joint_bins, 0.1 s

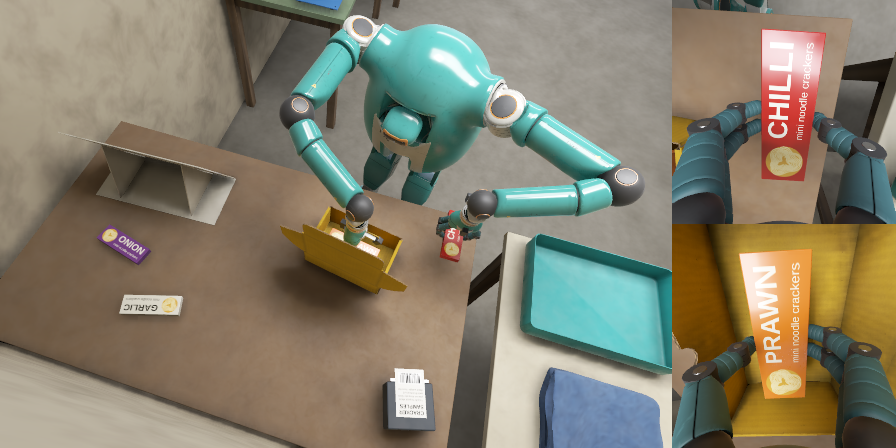R joints 100 22 -90 77 92 -73 68, 467 54 56, -1 1 -100, 99 14 -1, 50, tips 0 -37 145, 12 31 147, -12 31 146. L joints 71 95 -71 138 93 -73 -14, 275 292 106, -14 -6 -99, -29 96 -1, 50, tips 0 38 145, 12 -30 146, -12 -30 146. Torso joints 463. Base. Camera 948 247 1146, -42 -22 -88, -56 83 5

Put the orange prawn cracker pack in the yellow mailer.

125 126 127 125 126 130 127 72 128 128 128 128 128 128 128 128 128 128 128 128 128 128 128 128 72 128 128 128 128 128 128 128 128 128 128 128 128 128
